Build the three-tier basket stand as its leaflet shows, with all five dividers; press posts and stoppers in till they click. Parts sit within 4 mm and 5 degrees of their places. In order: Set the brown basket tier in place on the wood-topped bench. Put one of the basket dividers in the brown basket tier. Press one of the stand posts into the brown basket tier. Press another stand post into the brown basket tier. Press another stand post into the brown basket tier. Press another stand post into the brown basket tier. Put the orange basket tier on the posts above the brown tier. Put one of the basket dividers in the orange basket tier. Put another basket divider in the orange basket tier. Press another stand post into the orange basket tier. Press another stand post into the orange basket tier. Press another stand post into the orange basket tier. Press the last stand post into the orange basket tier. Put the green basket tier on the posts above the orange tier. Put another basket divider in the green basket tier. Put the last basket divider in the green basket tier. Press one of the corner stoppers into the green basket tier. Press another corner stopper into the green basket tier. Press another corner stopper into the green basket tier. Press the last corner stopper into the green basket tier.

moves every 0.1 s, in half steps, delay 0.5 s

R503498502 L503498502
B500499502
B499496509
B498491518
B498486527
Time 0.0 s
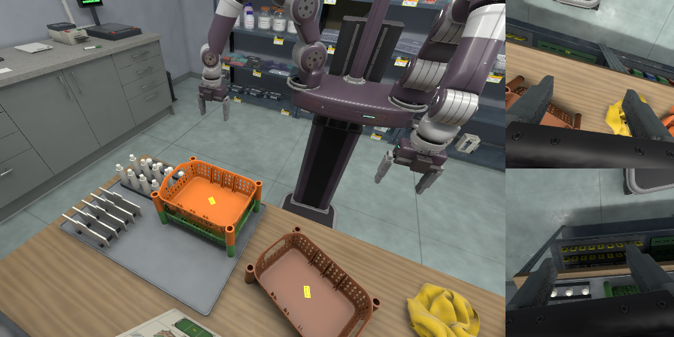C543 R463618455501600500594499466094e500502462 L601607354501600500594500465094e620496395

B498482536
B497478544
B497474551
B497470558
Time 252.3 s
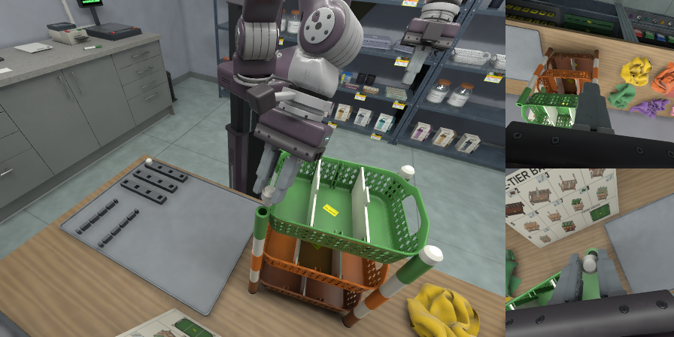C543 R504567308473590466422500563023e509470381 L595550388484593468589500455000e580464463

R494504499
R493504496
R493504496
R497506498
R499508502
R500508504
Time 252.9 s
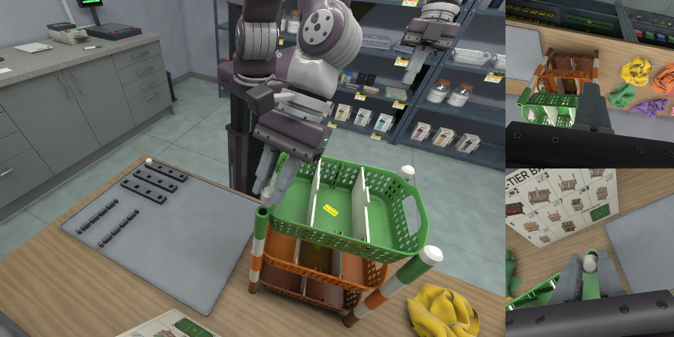C543 R504567308473590466422500563023e509471380 L595550387484593468589500455000e580464463

R500508504
R500508504
R501510503
R501510503
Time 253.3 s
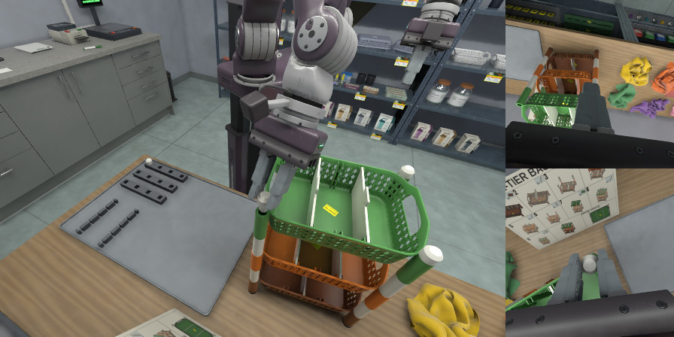C543 R503569306473590466422500563023e509472378 L595550387484593468589500455000e580464463

R501508503
R501508503
R500508504
R500510504
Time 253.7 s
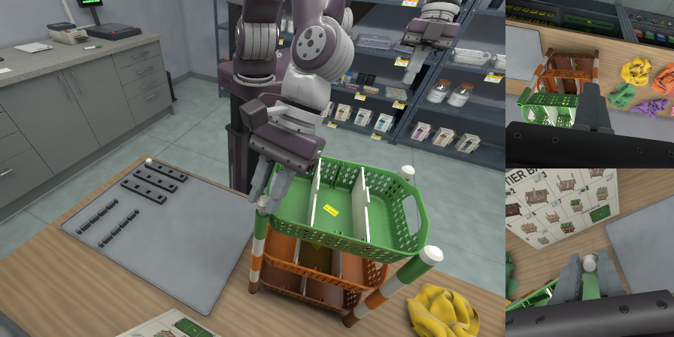C543 R503571306473590466422500563023e509473377 L595550388484593468589500455000e580464463

R500510504
R501516503
R501520503
R501524503
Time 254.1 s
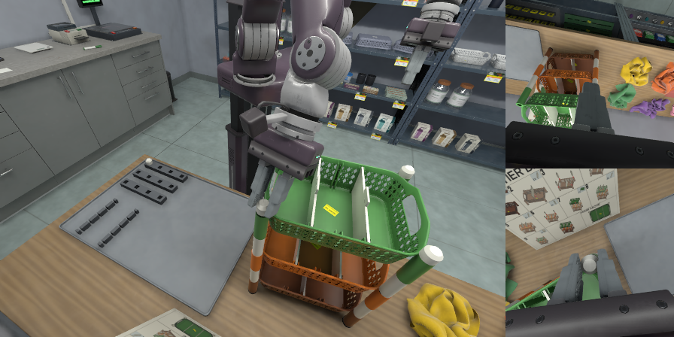C543 R503574306473590466422500563023e509474376 L595550387484593468589500455000e580464463

R501528503
R500500500503500499500
R502500501
hold
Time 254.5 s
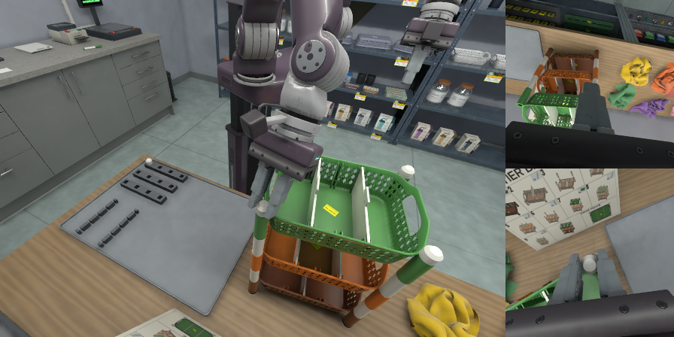C543 R503574306472589465422501563023e509474375 L595550388484593468589500455000e580464463

hold
hold
R501500503
hold
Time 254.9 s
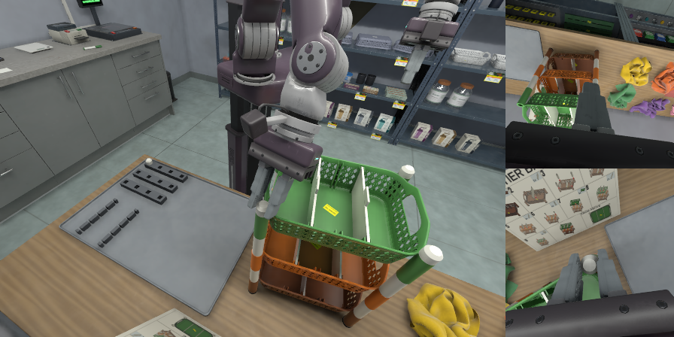C543 R503574307472589465422500563023e510474375 L594550388484593468589500455000e580464463

R501500503501500498518
hold
R500500504
hold
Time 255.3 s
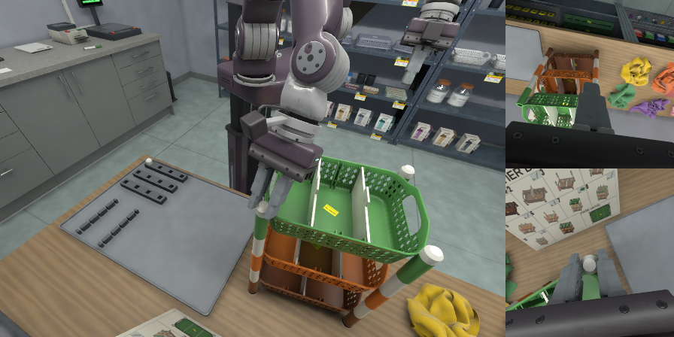C543 R503574306472590465422500563023e509474375 L595550388484593468589500455000e580464463

R500492504
R500482504
R493468512500502500500
R477454528500508500500
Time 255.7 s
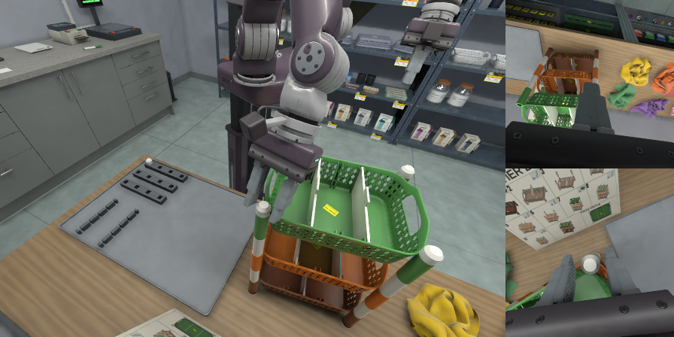C543 R503575306473590466422501563041e509474375 L595550387484593468589500455000e580464463

R456462548500518500500
R430490575502530501500
R417518590502536501500
R415536594500540500500
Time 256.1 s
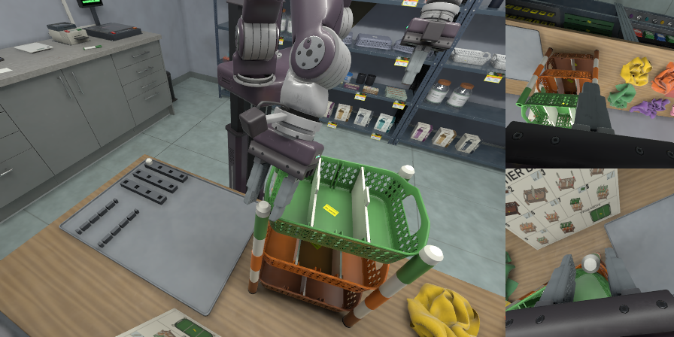C543 R503573307473590466422500563041e509474376 L595550387484593468589500455000e580464463

R414544595502546501500
R416546592502548501500
R418550593502548501500
R417552595502548501500
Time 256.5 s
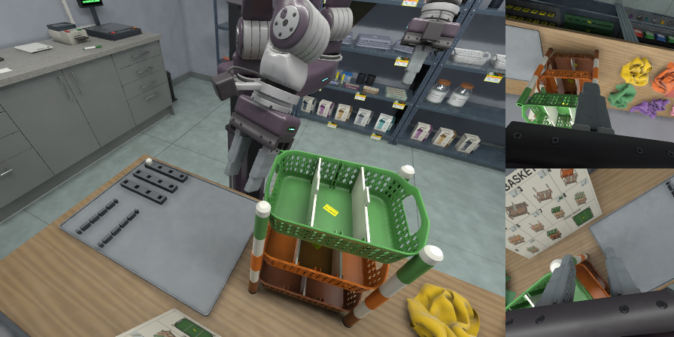C543 R491568319468590471433500574041e505468384 L595550388484593468589500455000e580464463

R418554596502550501500
R419554594502552501500
R420556592501552503500
R422558593501552503500
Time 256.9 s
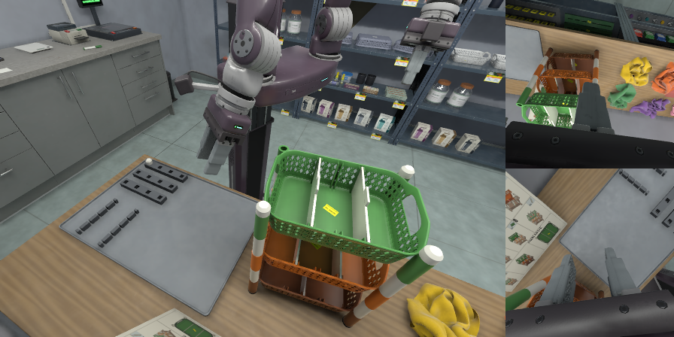C543 R473578338460590483461500592041e499468388 L595550388484593468589500455000e580464463

R422558593502552501500
R422558593502552501500
R425558593501552503500
R425558593501552503500
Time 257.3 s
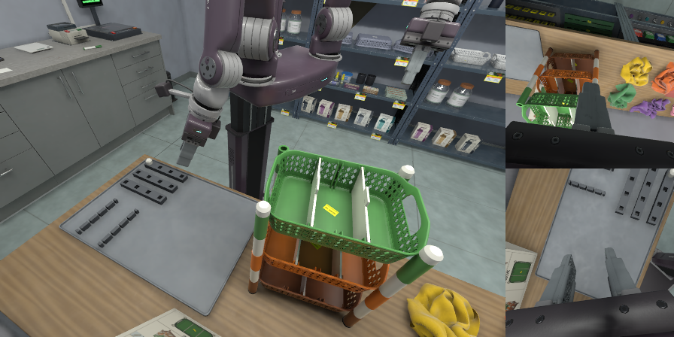C543 R455590358457590500498499600041e490473386 L595550388484593468589500455000e580464463

R425558593501550503500
R427560589501548503500
R427560589501548503500
R429560588501546503500
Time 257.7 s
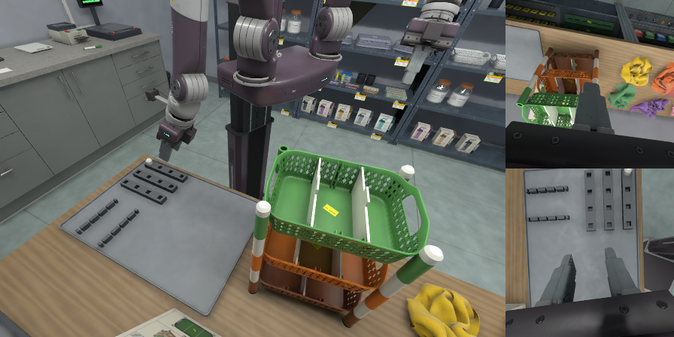C543 R439603377460590516535499594041e476483385 L594550388484593468589500455000e580464463

R431562587501542503500
R429566586501540503500
R430568584501538503500
R433568579501534503500
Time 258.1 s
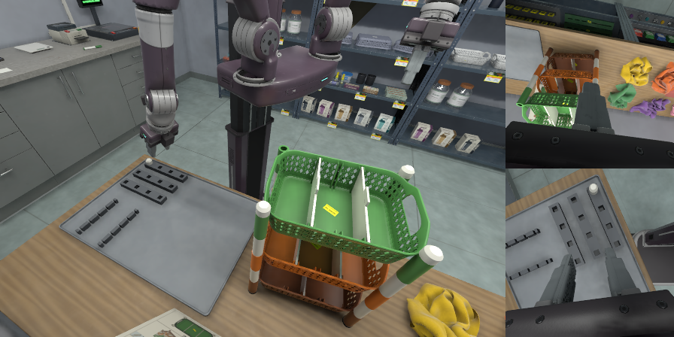C543 R423617397469590530567498574041e458496389 L594550388484593468589500455000e580464463

R440570571501528503500
R452566558501520503500
R467556541500514504500
R482540522
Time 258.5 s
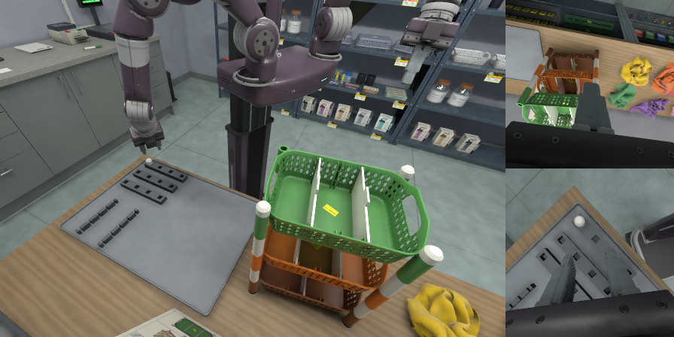C543 R408631415480590539587498549041e441511399 L594550388484593468589500455000e580464463

R495524509499502502500
R499510502
hold
hold
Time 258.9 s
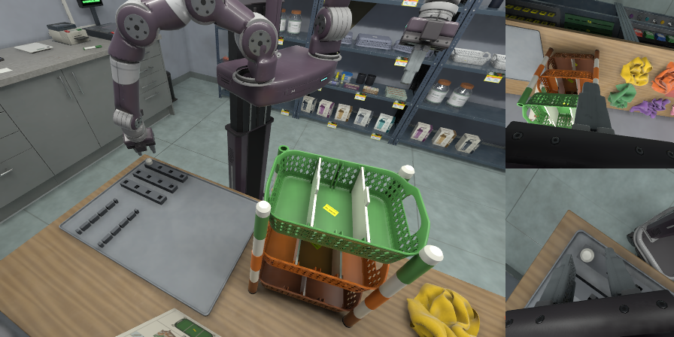C543 R396646429488590542595498531041e429528408 L594550388484593468589500455000e580464463

hold
hold
hold
R504498500
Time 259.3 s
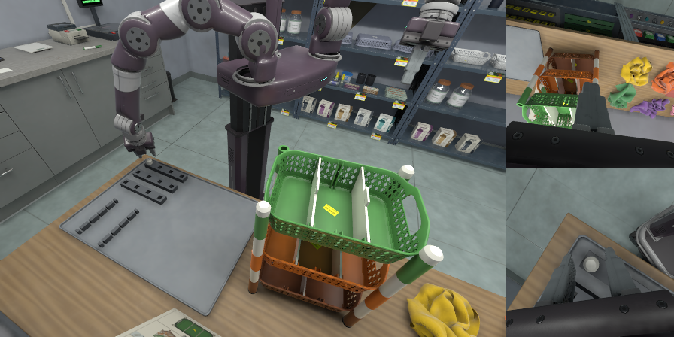C543 R394651431488590542596499529041e428535411 L594550388484593468589500455000e580464463

R505498499
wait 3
R500506500
R500514500
R501524498
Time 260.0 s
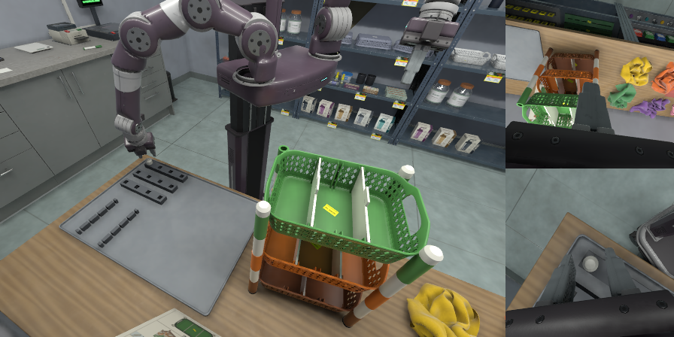C543 R394651431488590542596499529041e428535411 L594550388484593468589500455000e580464463

R499532497
R501530498
R500518500501500503500
hold
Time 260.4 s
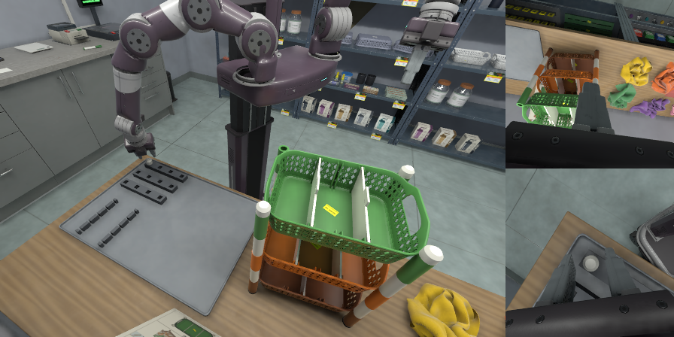C543 R394652430488590542596499529041e428535410 L594550388484593468589500455000e580464463

R503500499
R503498499
hold
hold
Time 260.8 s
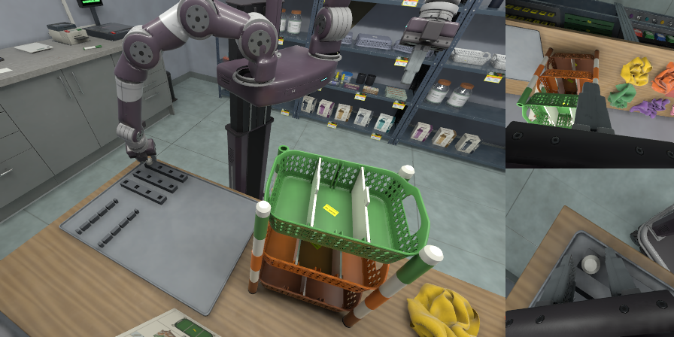C543 R394658430488590542596499529041e428542410 L594550388484593468589500455000e580464463

R502498501500500500460
hold
hold
hold
hold
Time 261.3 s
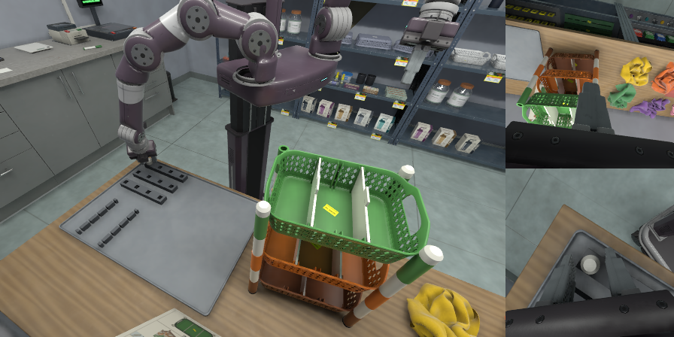C543 R394659430487590543596499529041e428543410 L594550388484593468589500455000e580464463

hold
R502484501
R503468499
R505446491500498500500
R511428477500494500500
R524420447500488500500
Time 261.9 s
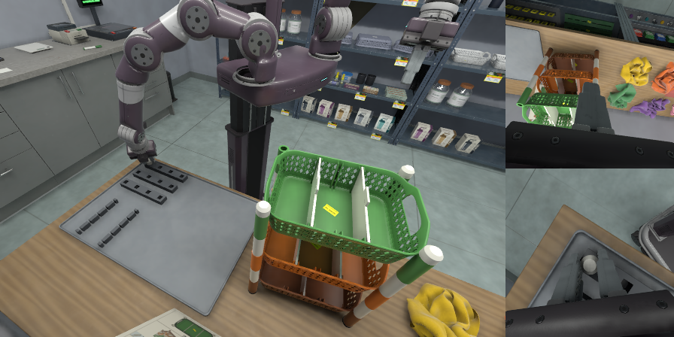C543 R394659430488590543596499529023e428543410 L594550388484593468589500455000e580464463

R535420421501482498500
R546422406501476498500
R552426403499472497500
R556428401499468497500
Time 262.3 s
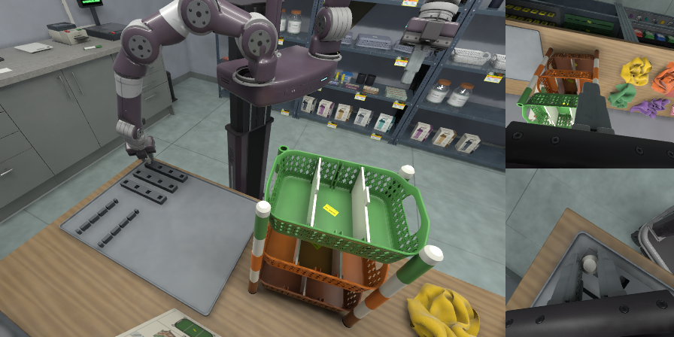C543 R394653429487590542595500530023e428537409 L594550388484593468589500455000e580464463

R558430404499464497500
R564432407499462497500
R569432411499460497500
R574432414501456498500
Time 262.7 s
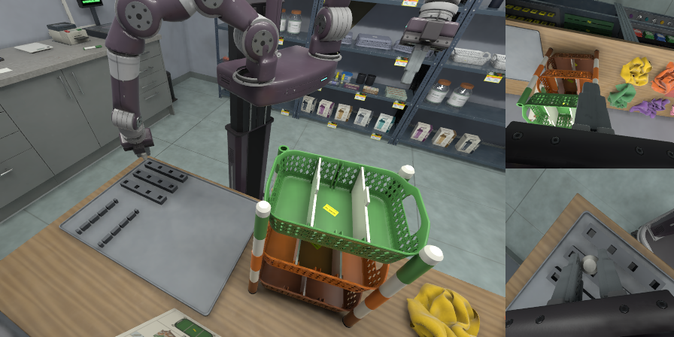C543 R401634411479589540589500545023e438515396 L594550388484593468589500455000e580464463

R578432418501454498500
R584432424499452497500
R587432431499452497500
R592432434501450498500
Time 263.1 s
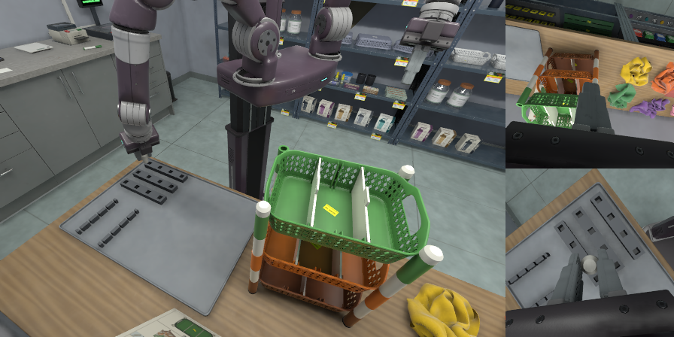C543 R412620393471590534576500565023e449503388 L594550388484593468589500455000e580464463

R595434440501450498500
R601432446499450497500
R603434454499452497500
R608434462499450497500
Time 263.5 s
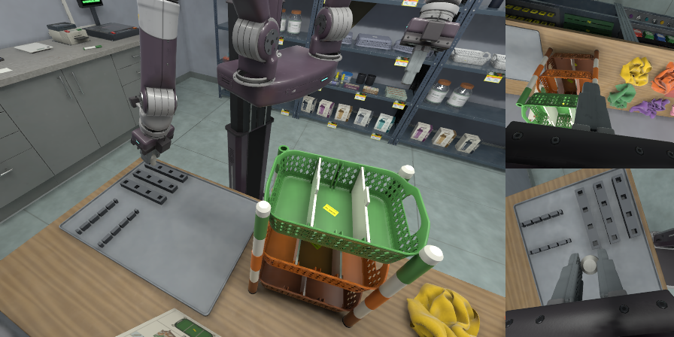C543 R428606375461590522550500587023e467489382 L594550388484593468589500455000e580464463

R612436468501452498500
R616438476502454497500
R617442483502456497500
R621446488500458496500
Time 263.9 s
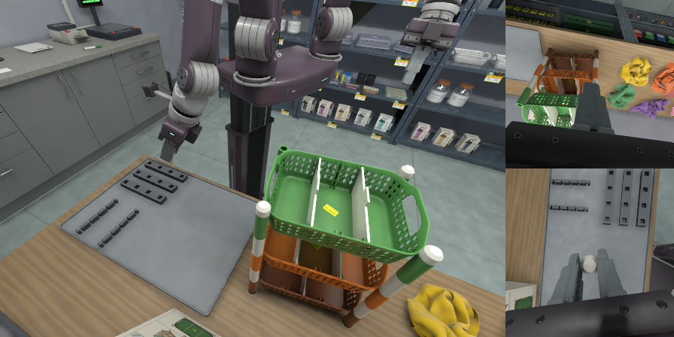C543 R448591361456589507515500599023e485477386 L595550388484593468589500455000e580464463

R621450495500460496500
R624454503501464498500
R622464509501468498500
R612480510502472497500
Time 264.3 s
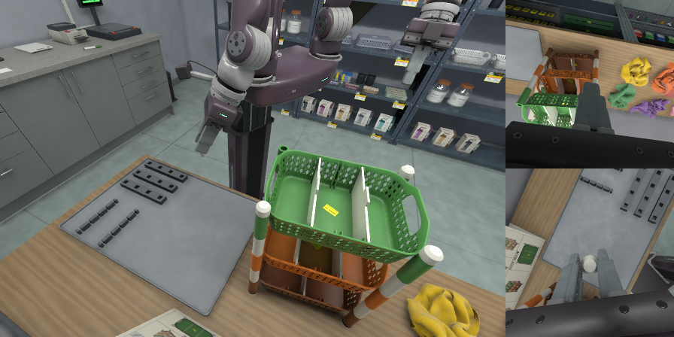C543 R472577353456589491479500598023e499466396 L595550388484593468589500455000e580464463

R591496511502478497500
R555512509502488497500
R525520505
R508514502501498498500
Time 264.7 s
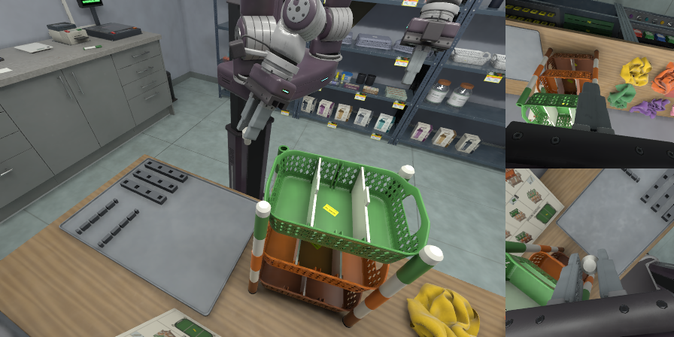C543 R498565351461589478451500587023e506461407 L595550388484593468589500455000e580464463

R501504503
R498500503
hold
hold
